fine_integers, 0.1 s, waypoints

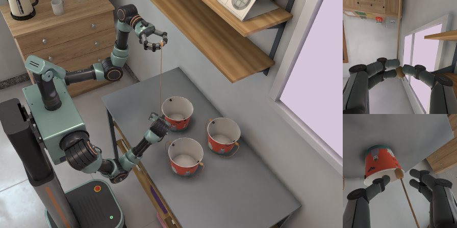R 534 -72 211, 39 63 -67, -64 71 30, 38, tips 0 -28 146, 12 27 146, -12 27 146. L 533 -70 699, 20 -96 -18, 98 20 0, 6, tips 0 13 130, 12 -8 130, -12 -13 131. Base. Camera -13 -1003 1576, 35 53 -77, 86 -51 4
53374,-7210,21138,-7236,23064,7025,3830,0,-2834,14559,1151,2716,14646,-1152,2698,14647,53326,-6996,69921,11717,14395,-9776,609,0,1296,12955,1151,-778,12960,-1152,-1267,13105,0,0,0

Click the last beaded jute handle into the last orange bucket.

53297,-7303,21133,-7185,22992,7035,3779,0,-2841,14556,1151,2692,14640,-1152,2724,14641,53353,-6967,69923,11614,14406,-9718,232,0,1132,12845,1152,-832,12954,-1152,-929,12936,38,2,4
